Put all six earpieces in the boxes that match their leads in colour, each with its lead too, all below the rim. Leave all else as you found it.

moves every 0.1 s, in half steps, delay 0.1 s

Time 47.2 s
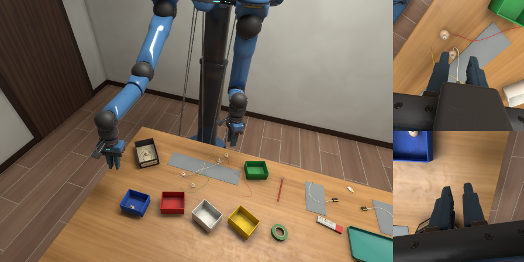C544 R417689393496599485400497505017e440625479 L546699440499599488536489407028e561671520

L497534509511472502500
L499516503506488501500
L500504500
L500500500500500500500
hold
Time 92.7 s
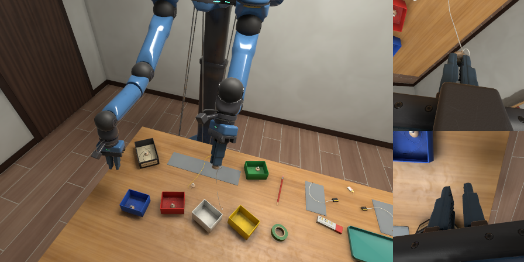C544 R417689393496599485400497505017e440625479 L517636358485584447537455419007e541641446

L500500500
hold
hold
hold
hold
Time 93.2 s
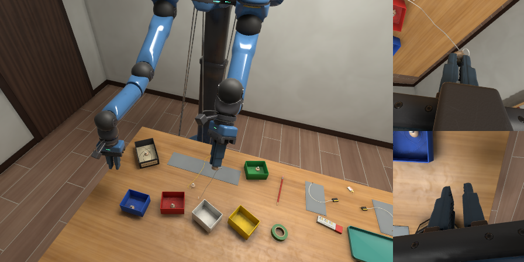C544 R417689393496599485400497505017e440625479 L517636358485583447537455419007e542641446

hold
hold
hold
hold
hold
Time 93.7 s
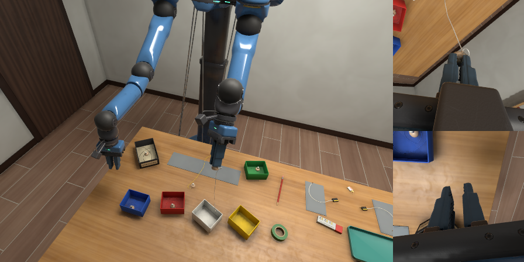C544 R417689393496599485400497505017e440625479 L517636358485583447537455419007e542641446

hold
hold
hold
hold
hold
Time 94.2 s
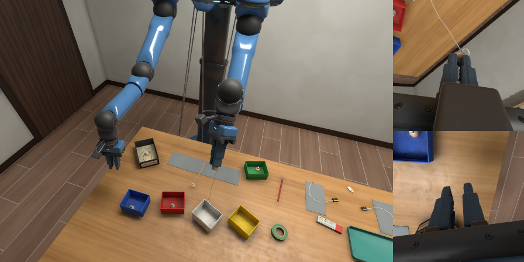C544 R417689393496599485400497505017e440625479 L517636358485583447537455419007e542641446

hold
hold
hold
hold
hold
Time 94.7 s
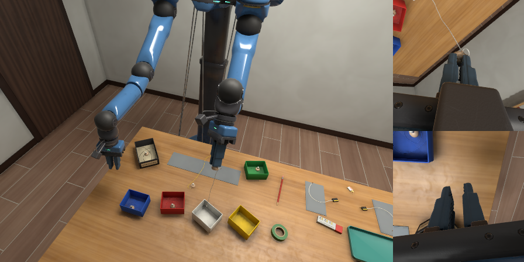C544 R417689393496599485400497505017e440625479 L517636358485583447537455419007e542641446

hold
hold
hold
hold
hold
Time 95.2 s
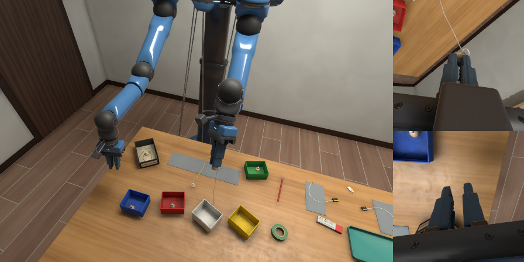C544 R417689393496599485400497505017e440625479 L517636358485583447537455419007e542641446

hold
hold
hold
hold
hold
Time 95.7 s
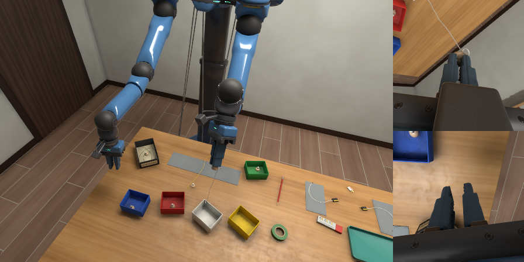C544 R417689393496599485400497505017e440625479 L517636358485583447537455419007e542641446

hold
hold
hold
hold
hold
